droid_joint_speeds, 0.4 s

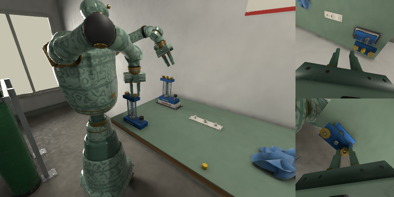R joints 112 27 -111 126 -108 84 -50, 330 -85 195, -1 0 -100, 86 51 -1, 24. L joints 128 47 -113 119 -121 83 -72, 491 199 321, 48 -1 -88, -75 50 -42, 30. Torso joints 396. Base. Camera 574 -763 467, -23 89 -39, 97 24 -1

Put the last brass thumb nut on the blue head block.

[-0.20, 0.06, 0.20, 0.02, -0.19, 0.24, 2.16, 0.87, 0.00, 0.00, 0.00, 0.00, 0.00, 0.00, 0.00, 0.72, 0.000, 0.000, 0.000, 0.000]
